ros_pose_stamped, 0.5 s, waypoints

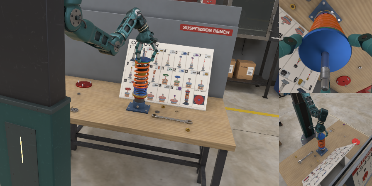R 643 -145 313, 0 0 -100, -38 92 0, 83, tips 0 -50 152, 43 25 152, -44 25 152. Base. Camera -767 -550 692, 89 26 -37, 31 -95 9
pose: {position: {x: 0.6429, y: -0.1447, z: 0.3128}, orientation: {x: -0.196, y: 0.981, z: -0.001, w: 0.000}}
gripper: {position: 0.0833}
thumb: {thumb_x: 0.0000, thumb_y: -0.0502, thumb_z: 0.1521}
index: {index_x: 0.0426, index_y: 0.0246, index_z: 0.1524}
middle: {middle_x: -0.0436, middle_y: 0.0252, middle_z: 0.1522}
base: {forward: 0.0000, left: 0.0000, turn_left: 0.000}

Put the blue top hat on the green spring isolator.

pose: {position: {x: 0.6428, y: -0.1453, z: 0.3121}, orientation: {x: -0.196, y: 0.981, z: -0.001, w: 0.000}}
gripper: {position: 0.1229}
thumb: {thumb_x: 0.0000, thumb_y: -0.0767, thumb_z: 0.1541}
index: {index_x: 0.0641, index_y: 0.0369, index_z: 0.1543}
middle: {middle_x: -0.0642, middle_y: 0.0360, middle_z: 0.1544}
base: {forward: 0.0001, left: 0.0000, turn_left: 0.000}
